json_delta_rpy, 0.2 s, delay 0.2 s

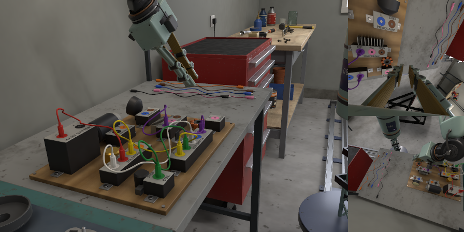R 775 60 159, -53 -19 -83, -47 -74 47, 22. Base. Camera 1008 1030 397, -17 -92 -34, -98 20 -5

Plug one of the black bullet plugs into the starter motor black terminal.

{"arm": {"position": {"x": -25.6, "y": -48.5, "z": -11.7}, "rotation": {"roll": 7.5, "pitch": 4.2, "yaw": -2.1}}}
